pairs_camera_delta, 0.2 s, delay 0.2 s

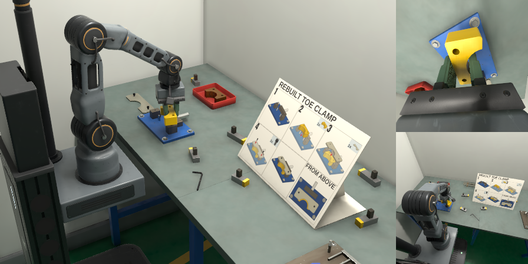R -96 -72 1840, 1 86 52, -97 13 -19, 25. Base. Camera 985, 0 -86 -51

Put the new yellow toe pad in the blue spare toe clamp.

position x=-35 y=-17 z=+61 rotation rx=+0.2 ry=-14.2 rz=-8.2 grip=-25 | base forward=+0 left=+0 turn_left=+0.0
